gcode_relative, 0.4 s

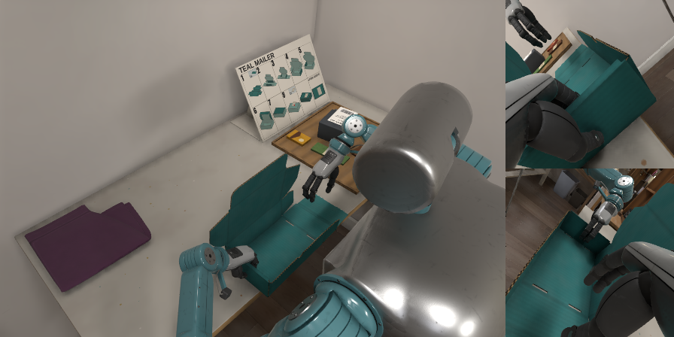R 379 -252 936, -2 17 -99, 17 97 16, 59, tips 15 10 125, 21 84 126, 4 84 125. L 389 64 852, -1 -14 -99, 5 99 -14, 3, tips 16 -44 122, 21 -62 124, 4 -62 123. Base. Camera -54 513 1818, 50 -54 -67, -73 -68 0

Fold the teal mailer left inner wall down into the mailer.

T1 G91 G1 X67.3 Y-55.2 Z-21.1 A3.8 B2.1 C4.2 S60.0
T2 G91 G1 X0.0 Y0.0 Z0.0 A0.0 B0.0 C0.0 S0.0
